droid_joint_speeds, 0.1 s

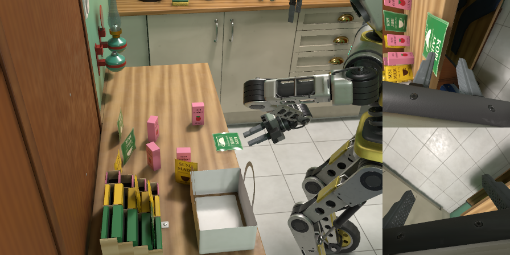R joints 146 66 -127 104 114 -101 33, 380 -349 308, 0 0 -100, 0 100 0, 110. L joints 77 10 -135 116 -153 115 67, 377 157 8, 76 47 -45, -38 -24 -89, 36. Torso joints 397. Base. Camera 38 1347 949, 35 -73 -59, -90 -43 0

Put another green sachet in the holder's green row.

[0.00, -0.01, 0.00, 0.00, 0.00, 0.00, 0.00, 0.00, 0.17, 0.00, -0.14, -0.03, 0.09, -0.20, 0.07, 0.67, 0.000, 0.000, 0.000, 0.00]
